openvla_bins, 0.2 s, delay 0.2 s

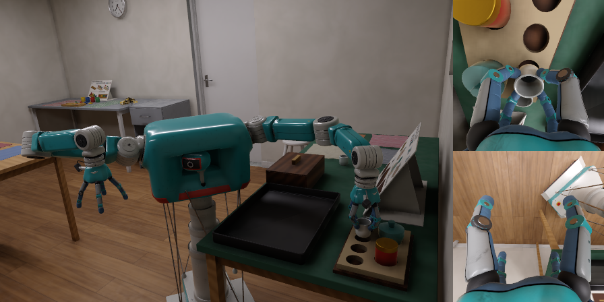R -407 162 1131, 8 95 30, 96 -15 24, 126, tips 0 -73 123, 72 0 123, 0 72 123, -72 0 123. L 421 222 1058, 7 96 29, -89 19 -41, 38, tips 0 26 122, 26 0 123, 0 -25 122, -27 0 122. Base. Camera 635, -8 -95 -29

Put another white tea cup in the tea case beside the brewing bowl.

128 128 128 128 128 128 255 128 128 128 128 128 128 128 128 128 128 128 128 129 132 129 128 126 128 47 128 128 128 128 128 128 128 128 128 128 128 128 128 128 128
